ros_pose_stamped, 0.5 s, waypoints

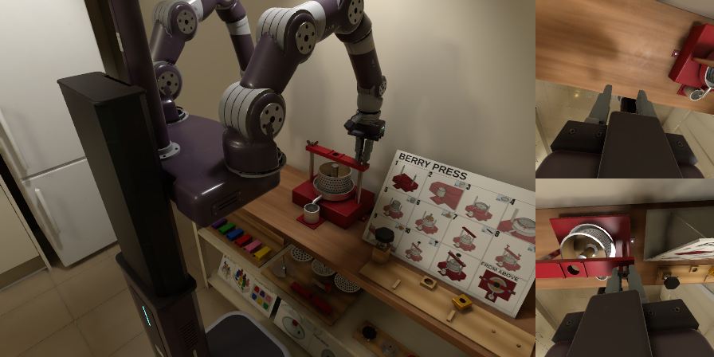R 501 -194 1038, 0 0 -100, 15 -99 0, 16. L 418 209 1033, 1 0 -100, 6 -100 0, 45. Base. Camera -337 -653 1539, 58 62 -53, 71 -70 -4
right_pose: {position: {x: 0.5008, y: -0.1945, z: 1.0380}, orientation: {x: -0.997, y: -0.076, z: -0.001, w: 0.002}}
right_gripper: {position: 0.0159}
left_pose: {position: {x: 0.4176, y: 0.2089, z: 1.0333}, orientation: {x: -1.000, y: -0.028, z: -0.006, w: 0.001}}
left_gripper: {position: 0.0450}
base: {forward: 0.0000, left: 0.0000, turn_left: 0.000}

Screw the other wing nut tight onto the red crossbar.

right_pose: {position: {x: 0.5003, y: -0.1942, z: 1.0292}, orientation: {x: -1.000, y: -0.026, z: -0.002, w: 0.001}}
right_gripper: {position: 0.0093}
left_pose: {position: {x: 0.4175, y: 0.2083, z: 1.0335}, orientation: {x: -1.000, y: -0.027, z: -0.006, w: 0.001}}
base: {forward: 0.0006, left: 0.0003, turn_left: -0.001}
